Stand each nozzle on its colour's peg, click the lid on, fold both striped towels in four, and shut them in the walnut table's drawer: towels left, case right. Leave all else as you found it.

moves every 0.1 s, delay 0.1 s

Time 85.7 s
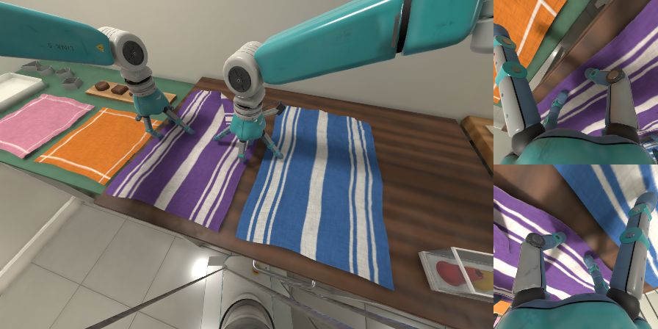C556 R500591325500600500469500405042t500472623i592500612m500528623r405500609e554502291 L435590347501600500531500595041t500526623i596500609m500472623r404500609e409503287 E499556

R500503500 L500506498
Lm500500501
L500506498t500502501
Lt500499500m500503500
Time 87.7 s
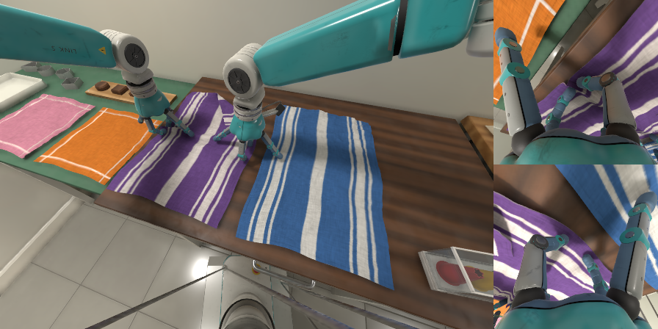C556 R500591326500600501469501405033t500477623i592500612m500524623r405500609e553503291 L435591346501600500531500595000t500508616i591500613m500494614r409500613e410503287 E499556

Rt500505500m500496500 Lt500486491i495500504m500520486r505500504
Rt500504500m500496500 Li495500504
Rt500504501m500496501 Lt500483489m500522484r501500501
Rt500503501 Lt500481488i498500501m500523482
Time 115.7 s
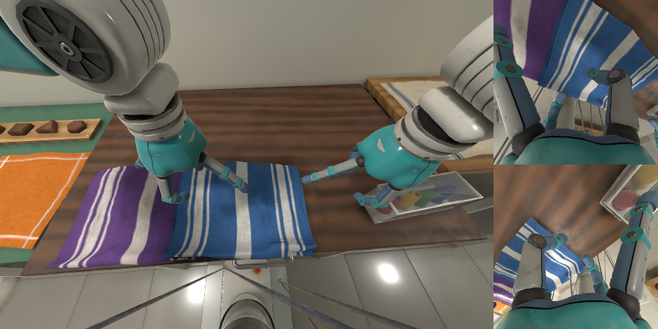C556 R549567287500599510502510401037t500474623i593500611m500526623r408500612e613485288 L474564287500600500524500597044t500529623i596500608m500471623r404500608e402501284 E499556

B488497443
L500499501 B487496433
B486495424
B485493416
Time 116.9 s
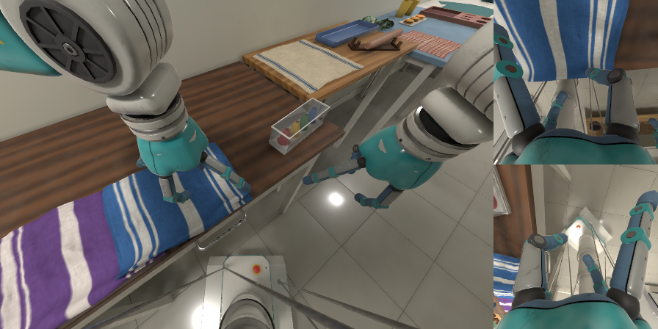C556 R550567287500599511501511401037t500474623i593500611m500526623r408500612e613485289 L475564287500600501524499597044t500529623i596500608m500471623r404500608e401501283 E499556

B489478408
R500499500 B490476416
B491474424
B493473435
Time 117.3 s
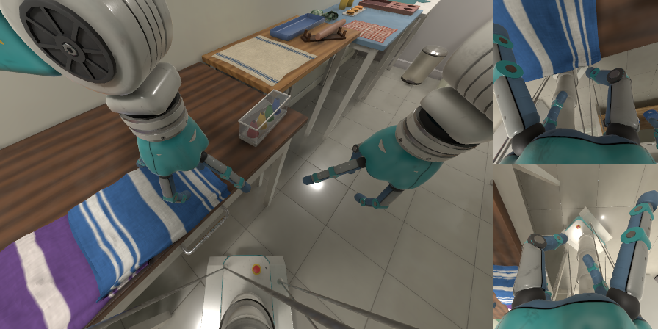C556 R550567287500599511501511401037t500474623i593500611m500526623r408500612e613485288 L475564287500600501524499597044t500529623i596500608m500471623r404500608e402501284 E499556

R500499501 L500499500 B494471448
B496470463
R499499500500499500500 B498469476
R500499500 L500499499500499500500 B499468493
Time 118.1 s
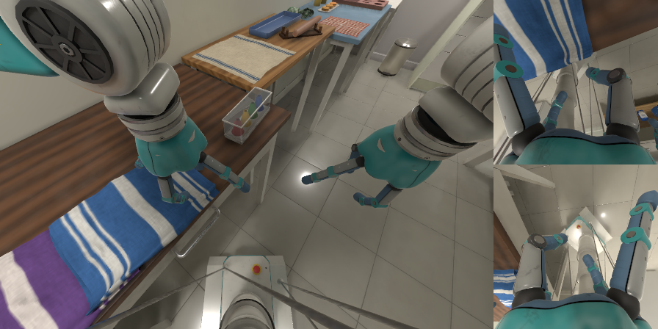C556 R549567287500599510502510401037t500474623i593500611m500526623r408500612e615485284 L474564287500600501523499597044t500529623i596500608m500471623r404500608e404501287 E499556

R501499500 B489472526
B487473533
R499499501 B486474540
L499499499 B485477545
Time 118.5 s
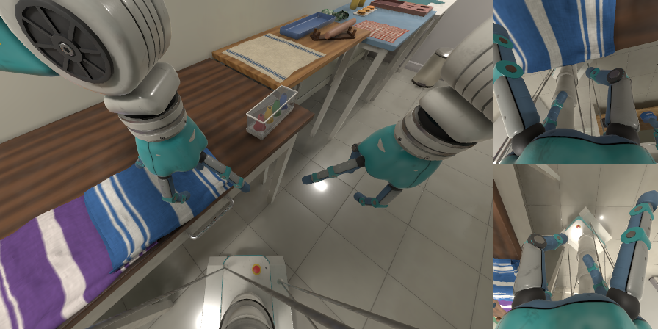C556 R549567287500599510502510401037t500474623i593500611m500526623r408500612e616485283 L474564287500600501523499597044t500529623i596500608m500471623r404500608e404501288 E499556

B484479549
R499499500 B484481555
B484484558
B483486559
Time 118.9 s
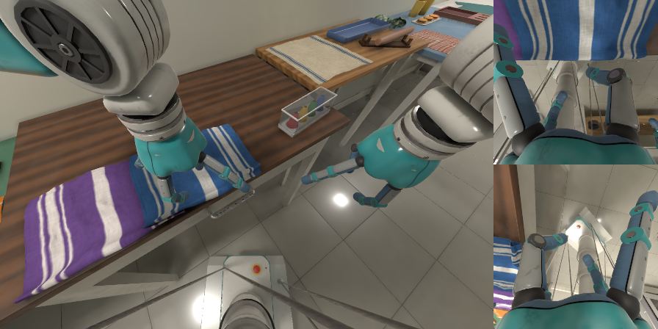C556 R549567287500599510502510401037t500474623i593500611m500526623r408500612e616485283 L474564287500600501523499597044t500529623i596500608m500471623r404500608e404501289 E499556

B484489560
L500499499 B485492559
B486494562
B487495565
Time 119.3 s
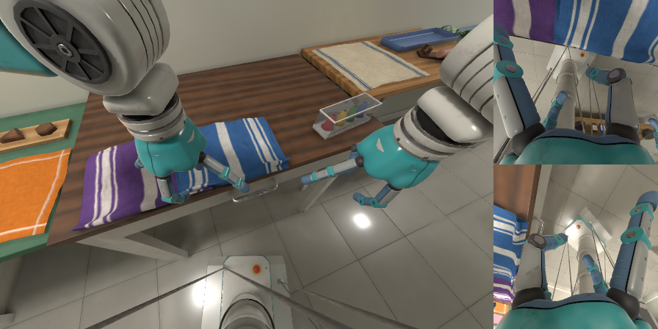C556 R549567287500599510502510401037t500474623i593500611m500526623r408500612e616485284 L474564287500600501523499597044t500529623i596500608m500471623r404500608e404501289 E499556

R500499500 B489497564
B490499562
B491501559
B492502554
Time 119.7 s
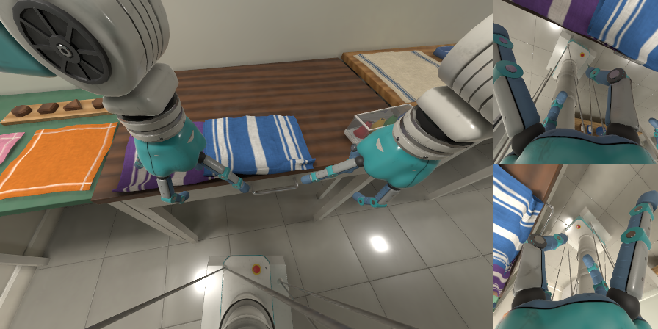C556 R549567287500599510502510401037t500474623i593500611m500526623r408500612e615485284 L474564287500600501523499597044t500529623i596500608m500471623r404500608e404501288 E499556

B493504548
R500499500 B494505540
B496507531
B498508520
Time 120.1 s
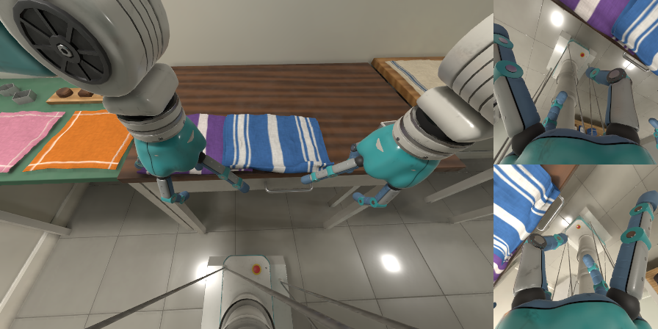C556 R549567287500599510502510401037t500474623i593500611m500526623r408500612e615485285 L474564287500600501524499597044t500529623i596500608m500471623r404500608e403501287 E499556

hold
R501499499 L501498499
hold
hold
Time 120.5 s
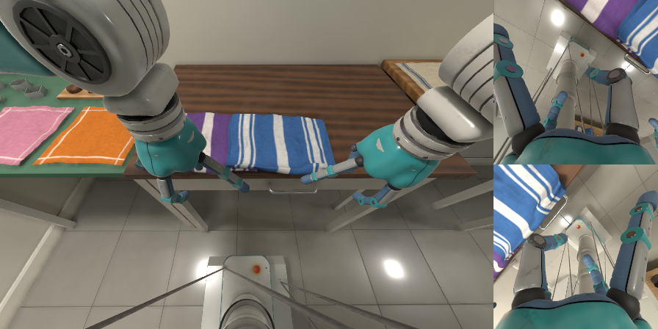C556 R549567287500599510502510401037t500474623i593500611m500526623r408500612e614485285 L474564287500600501523499597044t500529623i596500608m500471623r404500608e402501285 E499556

L500499500
hold
hold
hold
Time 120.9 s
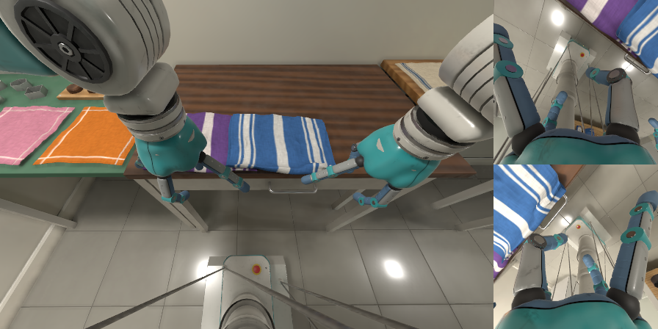C556 R549567287500599510502510401037t500474623i593500611m500526623r408500612e614485285 L474564287500600501524499597044t500529623i596500608m500471623r404500608e402501285 E499556

R499501498502500500500t500505500m500495500 L501497500500502500500 B500500500
R499506497504500500500 L503494503500505500500
R497516493508500500500t500503499m500495498 L508487509501510499500
R496525491513501500500t500510496i501500499m500484493r498500498 L512479514501517498500
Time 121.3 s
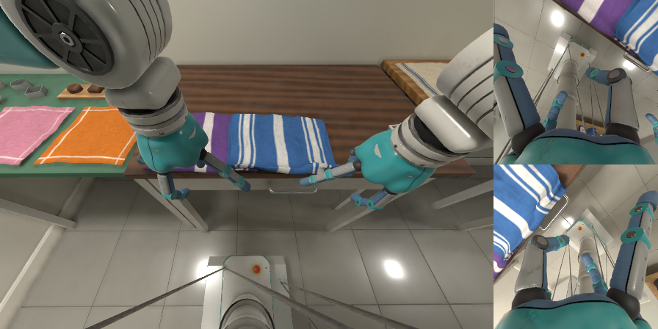C556 R549570287500599515502515401030t500479623i593500611m500522623r408500612e614486285 L475562288500600501529499596044t500529623i596500608m500471623r404500608e403500286 E499556

R494535488519501500500t500501500i502500498m500499500r496500496 L517472519501524498500
R491542487524501500500 L520467523501529498500
R489543491527501501500t500496502i502500498 L522463526502531498500
R487540497529501501500 L523462527502532497500
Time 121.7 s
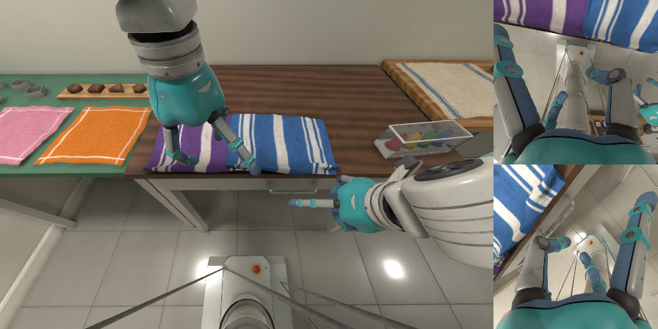C556 R546586283500591542501542409024t500481622i592500612m500518622r408500612e609504279 L483550297504600502561497579044t500529623i596500608m500471623r404500608e408491292 E499556

R486536505531501500500i504500496 L523463526501533497500
R485532511531501500500 L521465525501532498500
R486528515528500500500 L519469522502527498500
R488525515523499500500 L515474518502522498500
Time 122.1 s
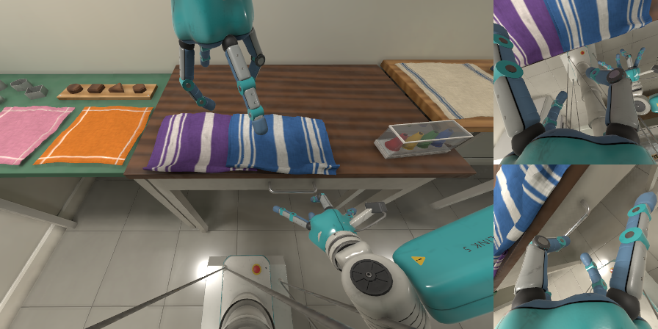C556 R540601286500564577500577436027t500480623i592500612m500520623r408500612e597525267 L492534308507600501590493542044t500529623i596500608m500471623r404500608e416479298 E499556

R492520513515500500500 L510483511501515498500
R496515509508500500500 L505490506500508499500
R499509506504500500500 L502495502500503500500
R500504503
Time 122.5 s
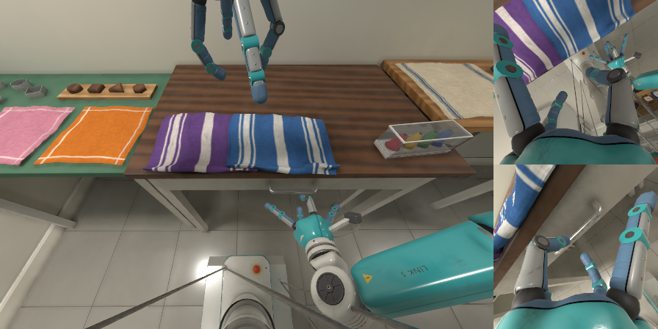C556 R537609292500547588500588453027t500480623i592500612m500520623r408500612e586533260 L496528313510600500597491524044t500529623i596500608m500471623r404500608e420474299 E499556

hold
hold
hold
hold
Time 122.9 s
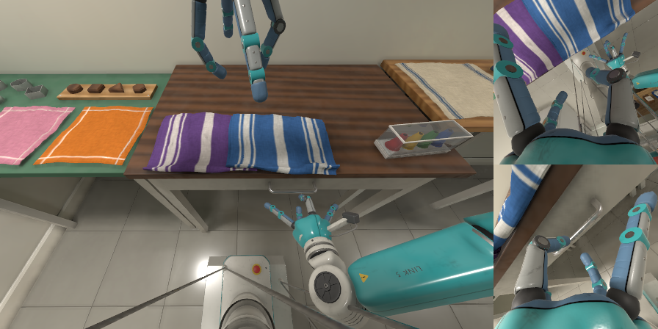C556 R537610292500546589500589454027t500480623i592500612m500520623r408500612e585534259 L496528313509600500597491524044t500529623i596500608m500471623r404500608e420474299 E499556

hold
R501499500
hold
hold
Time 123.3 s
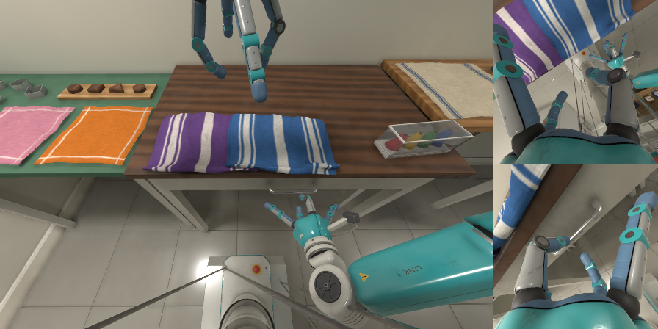C556 R537610292500547588500588453027t500480623i592500612m500520623r408500612e585534259 L496528313509600500597491524044t500529623i596500608m500471623r404500608e420474299 E499556

hold
R500499502
R500501504
R500505510
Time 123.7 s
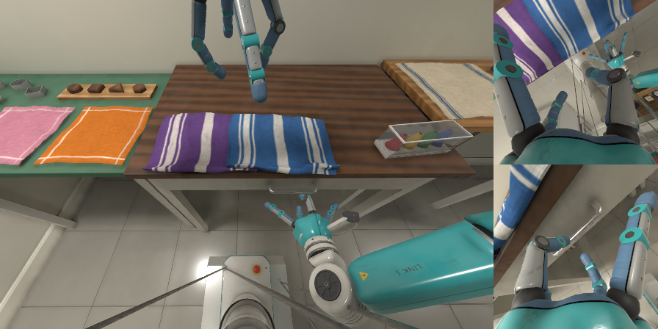C556 R537610293500547589500589453027t500480623i592500612m500520623r408500612e585534259 L496528313509600500597491524044t500529623i596500608m500471623r404500608e420474299 E499556

R500509515
R500510519
R499509519
R499508517
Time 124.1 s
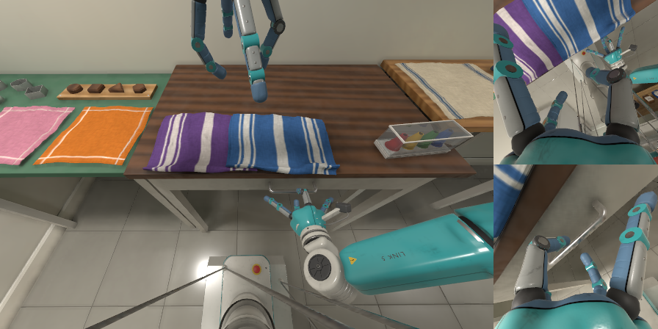C556 R537614300500546589500589454027t500480623i592500612m500520623r408500612e583534260 L496528313509600500597491524044t500529623i596500608m500471623r404500608e420474299 E499556

R500507514499500500500t500504500m500496500
R500504510
R500502506t500504500m500495500
Rt500504500m500495500
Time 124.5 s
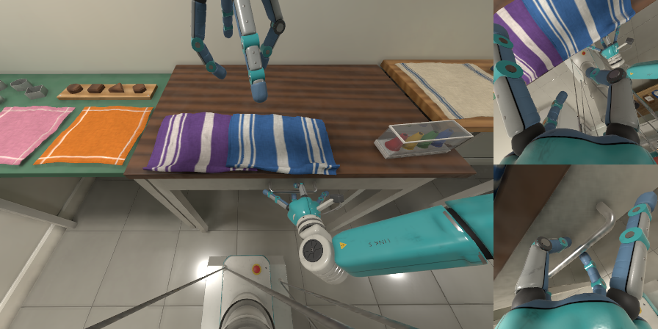C556 R537617306500547588500588453021t500483623i592500612m500517623r408500612e580534260 L496528313509600500597491524044t500529623i596500608m500471623r404500608e420474299 E499556

Rt500504500m500495500
Rt500504500m500495500
Rt500504500m500495500
Rt500504500m500495500
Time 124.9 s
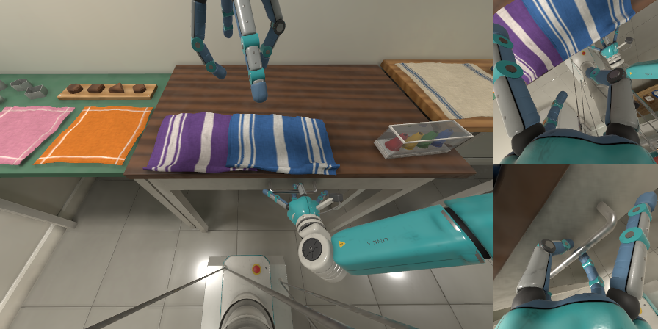C556 R537618306500547588500588453011t500488623i592500612m500512623r408500612e579534261 L496528313509600500597491524044t500529623i596500608m500471623r404500608e420474299 E499556

Rt500504500m500495500
Rt500505500m500494500
Rt500505500m500494500
Rt500505500
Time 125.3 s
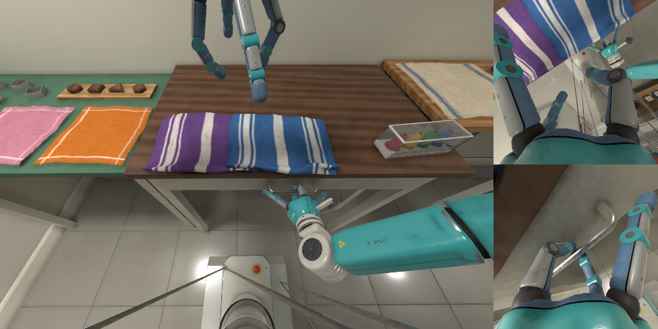C556 R537618306500547588500588453000t500493623i592500612m500506624r408500612e579534260 L496528313509600500597491524044t500529623i596500608m500471623r404500608e420474299 E499556

Rt500503498m500494496r497500497
Rt500514490i502500498m500479484r498500499
Rt500523480i499500500m500468468r501500501
Rt500526477i497500502m500465463r503500503
R500498495t500523480i496500503m500468466r506500504
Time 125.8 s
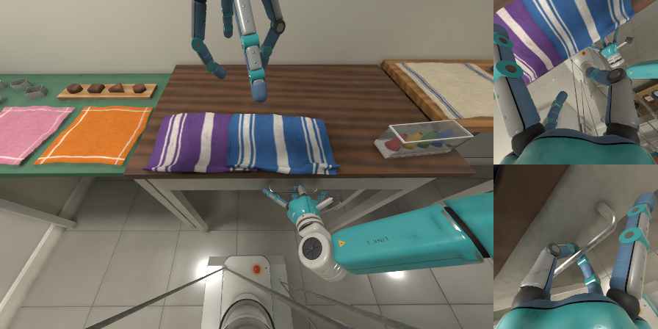C556 R537618307500547588500588453000t500497621i591500613m500501621r407500612e579534260 L496528313509600500597491524044t500529623i596500608m500471623r404500608e420474299 E499556

R500498490t500521482i498500502m500469468r506500504
R499498483i499500501r506500504e501501498
R499497474499500500500
R499497462497500500500t500522481m500469467r506500504 L500498497
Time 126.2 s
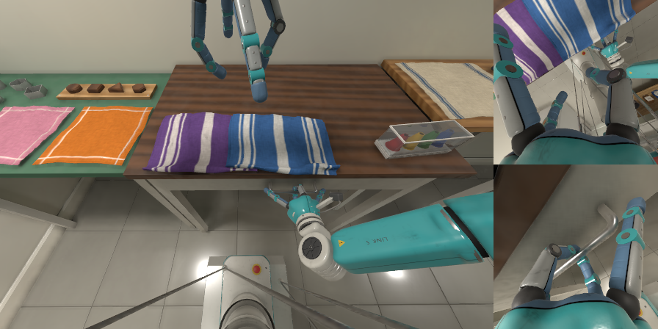C556 R537618306500547588500588453000t500498620i586500617m500500620r411500614e579534260 L496528313509600500597491524044t500529623i596500608m500471623r404500608e420474298 E499556

R499497454495500500500
R499496450492500500500
R499496449490500500500
R498496449487500500500
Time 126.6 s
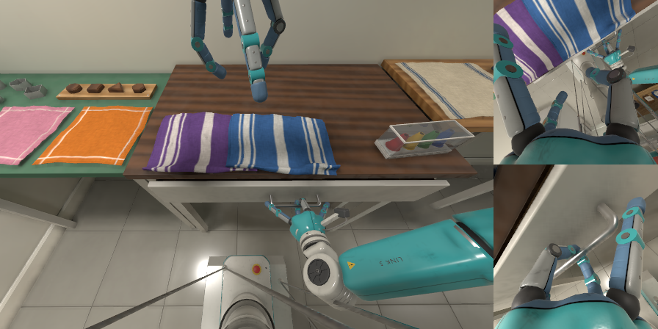C556 R537618294500552585500585448000t500498620i586500617m500500621r411500615e582535258 L496528313509600500597491524044t500529623i596500608m500471623r404500608e420474299 E499556

R498496448485500500500e513499495
R498496448485500501500i499500501m500468465e511500494
R498496448486499501500m500466463e510501491
R498496448487499500500t500523480e508503488
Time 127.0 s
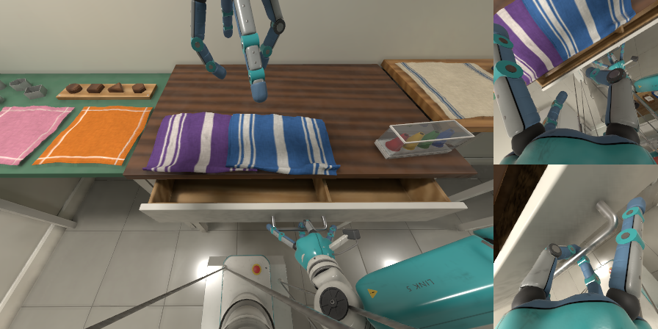C556 R537618277501567574500574433000t500498620i585500617m500502622r412500615e588534256 L496528313509600500597491524044t500529623i596500608m500471623r404500608e420474298 E499556

R497496447488500500500e505505486
R497496447490500500500e503506484
R497496446491500501500e502507482
R497496446492500501500
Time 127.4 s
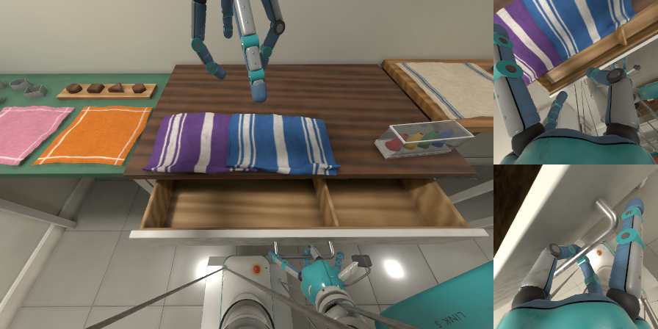C556 R538618260501578563500563422000t500498620i584500618m500502622r412500615e590536252 L496528313509600500597491524044t500529623i596500608m500471623r404500608e420474298 E499556

R497496447493500500500r506500504
R496495449494500500500
R496495451494500501500
R496495457495500501500
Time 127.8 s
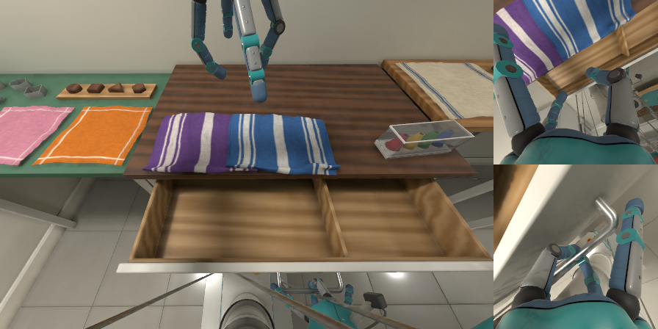C556 R538619244501582557500557418000t500498620i584500618m500501621r412500615e590538245 L496528313509600500597491524044t500529623i596500608m500471623r404500608e420474299 E499556

R496495464496500500500
R496495473497500500500
R496495480
R496495485498500501500
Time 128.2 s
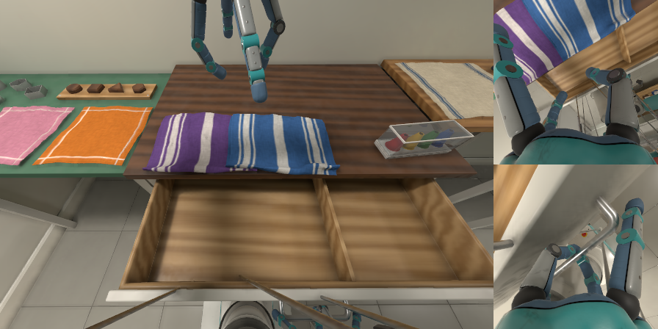C556 R538619234501585553500553415000t500498620i584500618m500501621r412500615e590540239 L496528313509600500597491524044t500529623i596500608m500471623r404500608e420474299 E499556

hold
hold
R500499498500500500500
hold
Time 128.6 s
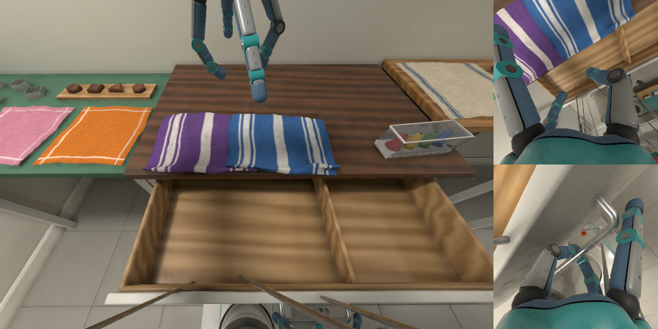C556 R538619233500585553500553415000t500497621i584500618m500500621r413500616e590540239 L496528313509600500597491524044t500529623i596500608m500471623r404500608e420474299 E499556

hold
hold
hold
R500499499500500500500
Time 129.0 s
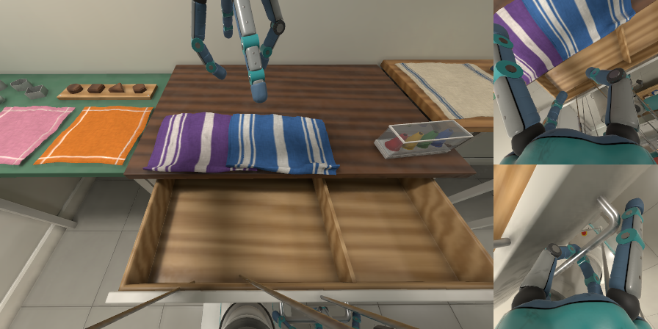C556 R538619234500585553500553415000t500497621i584500618m500501622r413500616e591540240 L496528313509600500597491524044t500529623i596500608m500471623r404500608e420474299 E499556

hold
Rt500522480m500467463r506500504
Rt500521480m500468463
Rt500515486m500474474r504500503
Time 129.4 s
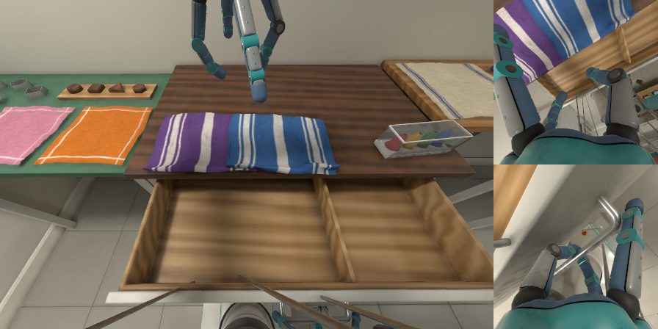C556 R538619234499585553501553415000t500498620i584500618m500502622r413500616e591540240 L496528313509600500597491524044t500529623i596500608m500471623r404500608e420474299 E499556

Rt500503496m500491493r501500501
Rt500495500m500504501r499500499
Rt500494500m500505501
Rt500494500m500506501r501500501
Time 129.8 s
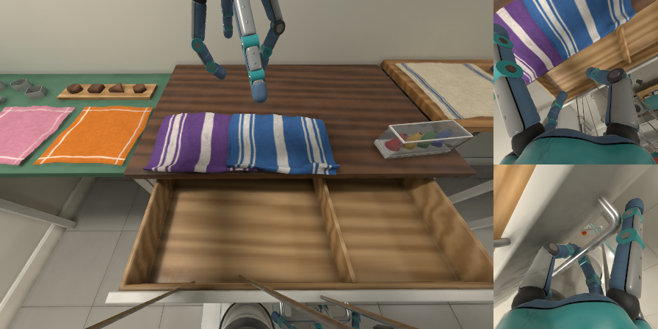C556 R538619234499585553501553415000t500495619i584500618m500505622r411500615e591540240 L496528313509600500597491524044t500529623i596500608m500471623r404500608e420474299 E499556

Rt500495500m500505500
Rt500487502i506500496m500514500r498500498
Rt500487503m500514501r494500495
Rt500491503m500512501r493500494
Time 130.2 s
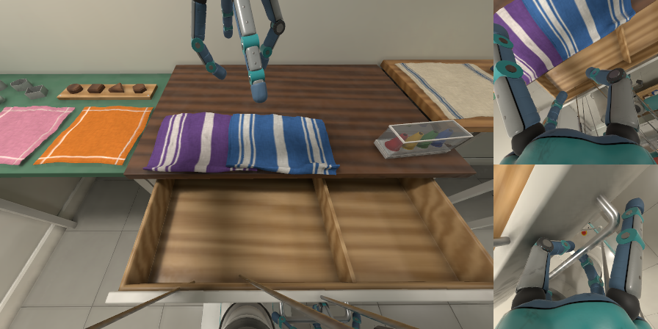C556 R538619234500585553500553415011t500487620i585500617m500512623r411500615e591540240 L496528313509600500597491524044t500529623i596500608m500471623r404500608e420474299 E499556

R500499502t500494502i505500496m500506500r493500494
Rt500496502i505500496r496500496
Ri505500496r496500497
Ri504500496
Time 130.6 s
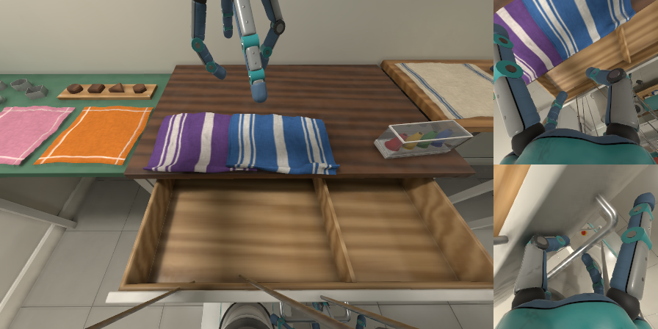C556 R538619234500585553501553415031t500478623i592500613m500523623r408500612e591540240 L496528313509600500597491524044t500529623i596500608m500471623r404500608e420474299 E499556

Ri503500497m500499500
R500498501r497500497
R498496496499500500500t500500501i503500497r497500497
R497493490498501500500
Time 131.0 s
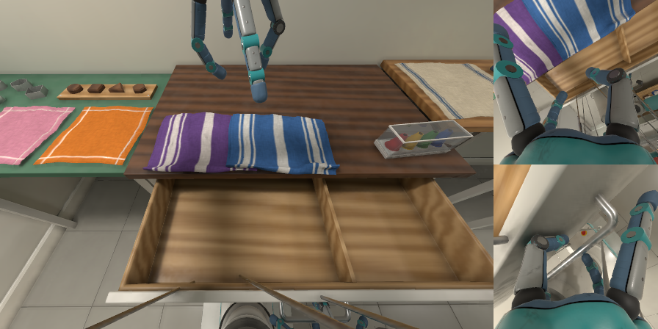C556 R538619234500585553501553415032t500477623i593500611m500522623r406500611e591540240 L496528313509600500597491524044t500529623i596500608m500471623r404500608e420474299 E499556

R498491490t500501500
R501489495499500500500t500501499
R504481499498499500500t500501499
R506473502496500500500t500497499m500503500
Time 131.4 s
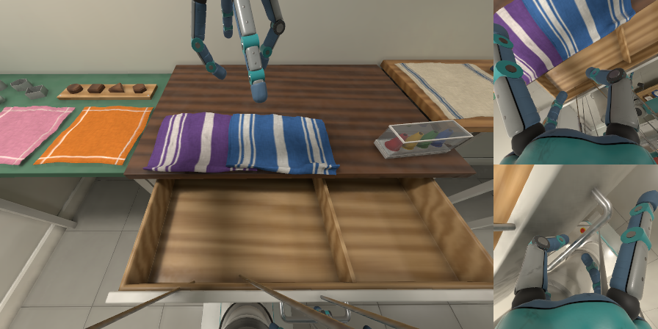C556 R537616230500586551500551414031t500478624i593500611m500522623r406500611e591540239 L496528313509600500597491524044t500529623i596500608m500471623r404500608e420474299 E499556

R507465505493500500500t500493500m500507500
R509461508490500500500
R510463516489503501500
R511468524489506501500m500502500
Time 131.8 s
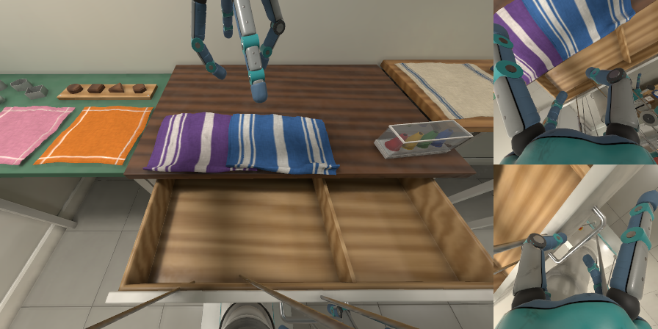C556 R540602232500591542500542409041t500472623i593500611m500527623r406500611e599535246 L496528313509600500597491524044t500529623i596500608m500471623r404500608e420474299 E499556

R511475534489509502500e522475528
R511482542489513503500e521472529
R511488549489516503500
R511490552490517503500
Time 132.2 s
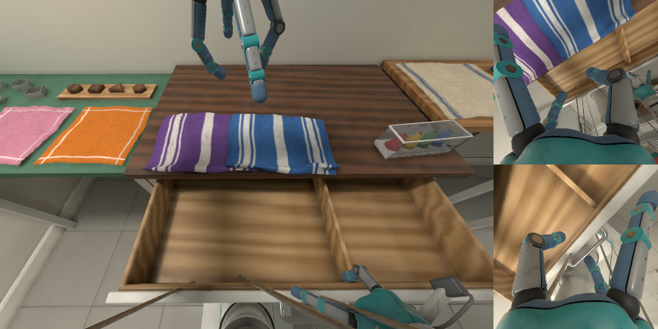C556 R545591246502596526486526405044t500471623i593500611m500529623r406500611e609525257 L496528313509600500597491524044t500529623i596500608m500471623r404500608e420474299 E499556

R510488552491517503500
R509485550491517503500
R506480548493516503500
R504474546495514502500
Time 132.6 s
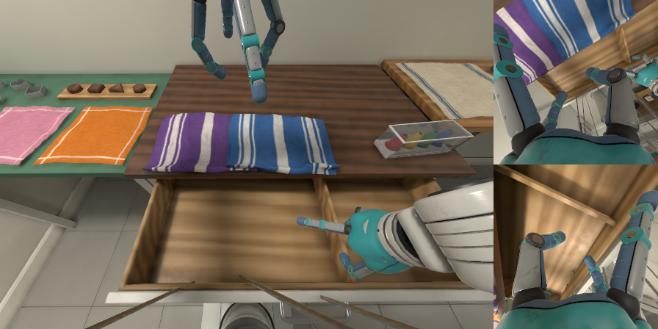C556 R549586268503599512461512409044t500471623i593500611m500529623r406500611e616512266 L496528313509600500597491524044t500529623i596500608m500471623r404500608e420474299 E499556

R503469544497513501500
R502466543498513501500
R501466542499513501500
R501466541499513501500
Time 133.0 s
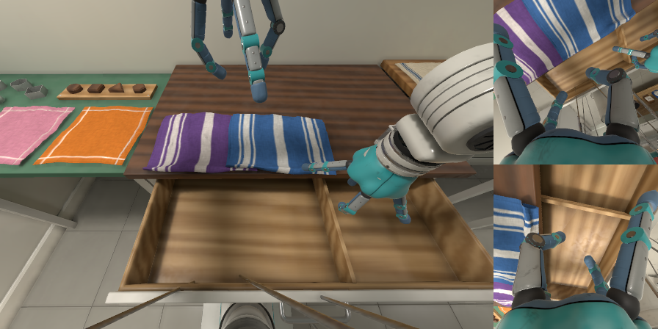C556 R550574288502600506443506418044t500471623i593500611m500529623r406500611e617502274 L496528313509600500597491524044t500529623i596500608m500471623r404500608e420474299 E499556

R500465541498513501500
R500465542498513500500
R500465542499513500500
R500465542499513501500
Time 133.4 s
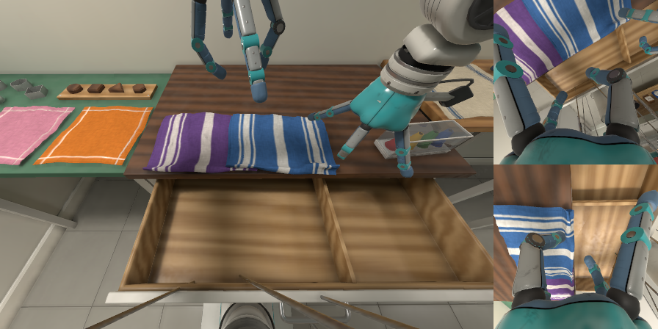C556 R550559306502600504428504431044t500471623i593500611m500529623r406500611e616493281 L496528313509600500597491524044t500529623i596500608m500471623r404500608e420474299 E499556

R501465542498513501500
R500465542498513501500 L501499499
R497467542499513500500 L503499499
R494470541499512500500 L507498499
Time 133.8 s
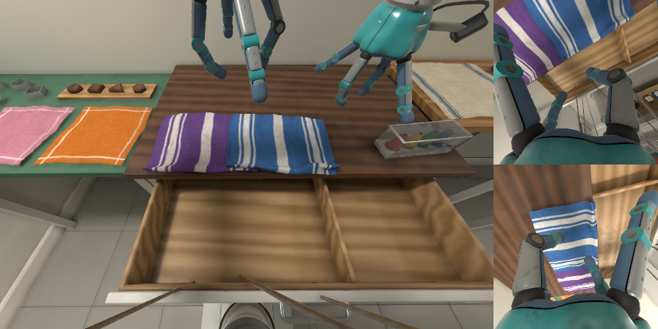C556 R550545325501600501415501447044t500471623i593500611m500529623r406500611e611485288 L496528313509600500597491524044t500529623i596500608m500471623r404500608e420474299 E499556

R487474541500512500500 L514498499
R480478541500512500500 L522498498
R474482540500511500500 L528499498
R471485538500510500500 L531499498
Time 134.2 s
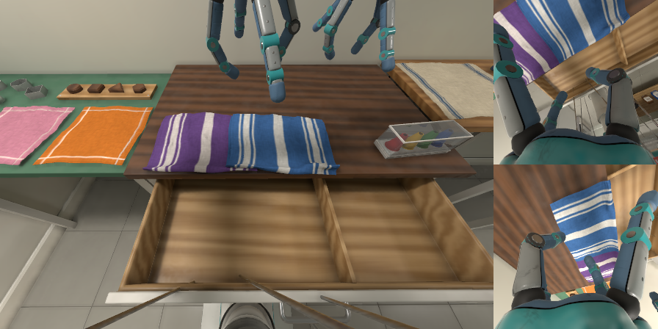C556 R544534343500600500407500463044t500471623i593500611m500529623r406500611e598480296 L502528313509600500597491524044t500529623i596500608m500471623r404500608e426474300 E499556

R469488531501508500500 L533498498
R469491522501506500500 L533498498
R472495512 L530498498
R477497505501502500500 L524498498
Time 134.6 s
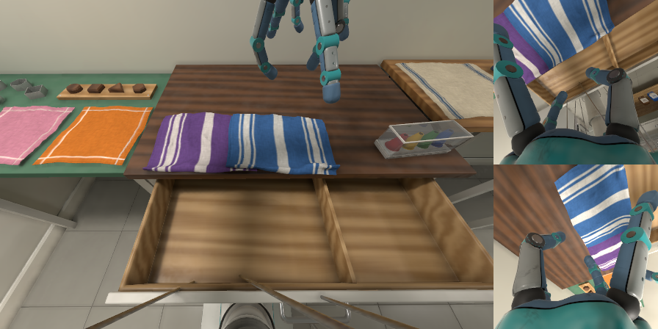C556 R531529357500600499403500474044t500471623i593500611m500529623r406500611e577476302 L516528313509600500597491524044t500529623i596500608m500471623r404500608e440474299 E499556

R485498501 L515499498
R492499499 L508499499
R497499499
L501498499
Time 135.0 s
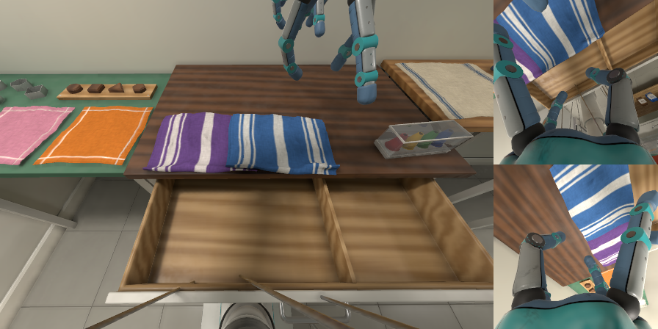C556 R524528359500600500403500476044t500471623i593500611m500529623r406500611e570475303 L523528312509600500597491524044t500529623i596500608m500471623r404500608e448473298 E499556

hold
hold
hold
hold
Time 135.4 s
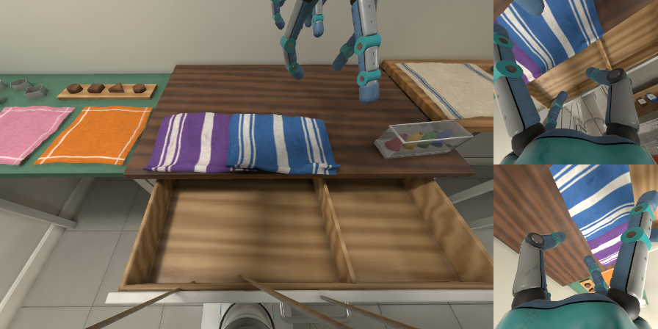C556 R524528359500600500403500476044t500471623i593500611m500529623r406500611e569475303 L524528312509600500597491524044t500529623i596500608m500471623r404500608e448473298 E499556

hold
R500498498
hold
hold
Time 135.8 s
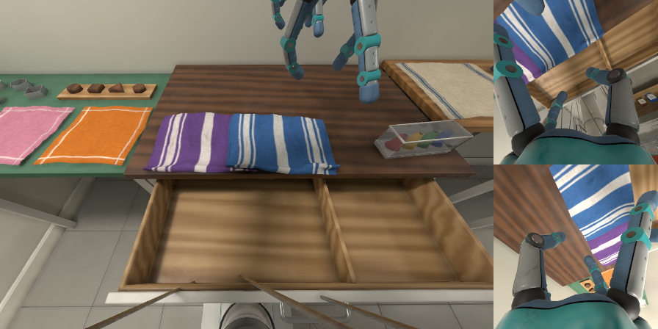C556 R524528359500600500403500476044t500471623i593500611m500529623r406500611e570475303 L524528312509600500597491524044t500529623i596500608m500471623r404500608e448473298 E499556

hold
R500500499 L500500499
R500504499e498508500 L500505499e499504500
R500511499e498518499 L500511499500501500500e500509501
